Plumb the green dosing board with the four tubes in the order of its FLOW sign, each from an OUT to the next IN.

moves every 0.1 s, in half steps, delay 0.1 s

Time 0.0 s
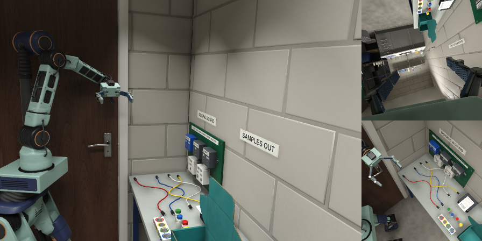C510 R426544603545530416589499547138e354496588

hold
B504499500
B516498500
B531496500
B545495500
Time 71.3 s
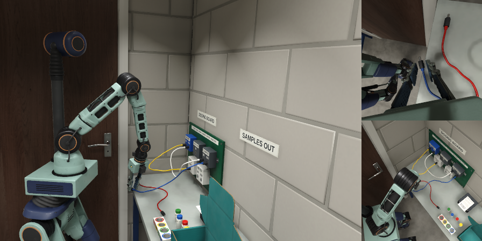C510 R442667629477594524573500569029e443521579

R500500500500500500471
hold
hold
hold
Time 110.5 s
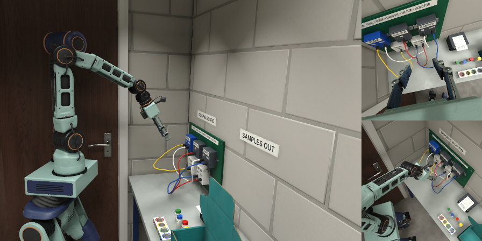C510 R486584605550585516531501405070e381492551

done
